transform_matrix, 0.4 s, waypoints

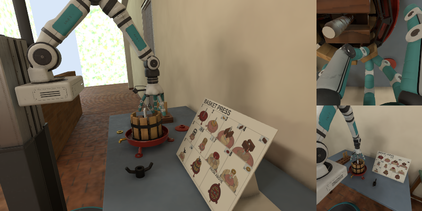R 534 65 175, 0 -1 -100, 81 59 -1, 10, tips 0 -13 146, 89 -29 145, 7 11 146, -7 11 146, -89 -29 145. Base. Camera 355 -943 470, 19 95 -26, 97 -21 -7
matrix: -0.593 0.805 -0.003 0.534 0.805 0.593 -0.010 0.065 -0.006 -0.008 -1.000 0.175; gripper: 0.010; thumb: 0.000 -0.013 0.146; index: 0.089 -0.029 0.145; middle: 0.007 0.011 0.146; ring: -0.007 0.011 0.146; little: -0.089 -0.029 0.145
base: 0.000 0.000 0.000

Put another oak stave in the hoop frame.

matrix: -0.593 0.805 -0.003 0.534 0.805 0.593 -0.010 0.065 -0.006 -0.008 -1.000 0.174; gripper: 0.024; thumb: 0.000 -0.022 0.146; index: 0.097 -0.032 0.141; middle: 0.013 0.018 0.146; ring: -0.013 0.018 0.146; little: -0.097 -0.031 0.141
